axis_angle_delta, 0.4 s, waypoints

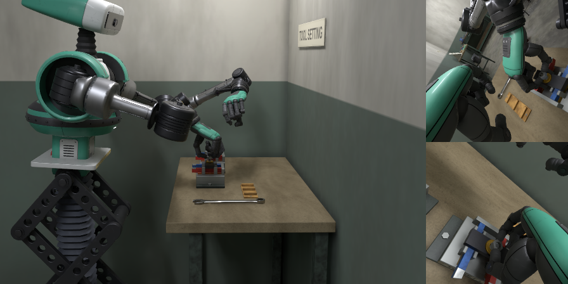R 410 96 79, 0 0 -100, 100 -3 0, 5, tips 18 32 106, 18 60 108, 7 45 65, -10 42 57, -22 41 52. L 497 138 187, 14 -35 -93, 48 84 -25, 22, tips 17 -21 106, 17 -73 108, 7 -44 74, -10 -40 66, -21 -39 59. Base. Camera 374 -1639 442, 3 98 -17, 100 -3 0

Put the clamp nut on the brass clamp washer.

right position: 0.1 0.0 -0.2; rotation: 0.03 -0.01 1.00 1.0; gripper: 0.0; thumb: 0.1 0.2 -0.2; index: 0.0 -0.5 -0.3; middle: 0.0 0.0 0.0; ring: 0.0 0.0 0.0; little: 0.0 0.0 0.0
left position: 0.0 0.0 0.0; rotation: -0.39 0.51 -0.77 0.2; gripper: 2.3; thumb: 0.0 0.0 0.1; index: 0.0 0.0 0.0; middle: 0.0 0.0 0.0; ring: 0.0 0.0 -0.1; little: 0.0 0.0 -0.1
base: 0.0 0.0 0.0
